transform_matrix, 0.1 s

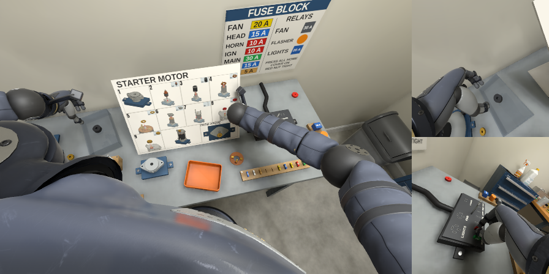R 549 -50 43, 19 -12 -97, 40 -90 19, 0, tips 15 46 122, 16 58 125, 7 45 63, -10 43 56, -22 41 51. L 277 573 160, 0 0 -100, -75 -66 0, 44, tips 15 -17 124, 23 -77 125, 6 -76 125, -10 -40 66, -21 -39 60. Base. Head 23 63. Camera 106 25 709, 42 18 -89, 39 -92 0
right matrix: 0.897 0.401 0.188 0.549 0.426 -0.897 -0.119 -0.050 0.121 0.187 -0.975 0.043; gripper: 0.000; thumb: 0.015 0.046 0.122; index: 0.016 0.058 0.125; middle: 0.007 0.045 0.063; ring: -0.010 0.043 0.056; little: -0.022 0.041 0.051
left matrix: 0.662 -0.750 0.004 0.277 -0.750 -0.662 0.000 0.573 0.002 -0.003 -1.000 0.160; gripper: 0.044; thumb: 0.015 -0.017 0.124; index: 0.023 -0.077 0.125; middle: 0.006 -0.076 0.125; ring: -0.010 -0.040 0.066; little: -0.021 -0.039 0.060
base: 0.000 0.000 0.000
head: 0.398 1.099

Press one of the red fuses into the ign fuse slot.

right matrix: 0.898 0.402 0.178 0.545 0.426 -0.897 -0.120 -0.050 0.111 0.184 -0.977 0.031; thumb: 0.021 0.081 0.099; index: 0.026 0.015 0.098; ring: -0.010 0.043 0.055; little: -0.021 0.042 0.051
left matrix: 0.662 -0.750 0.002 0.278 -0.750 -0.662 0.001 0.573 0.001 -0.002 -1.000 0.160; middle: 0.006 -0.075 0.125; ring: -0.010 -0.040 0.067
head: 0.397 1.099
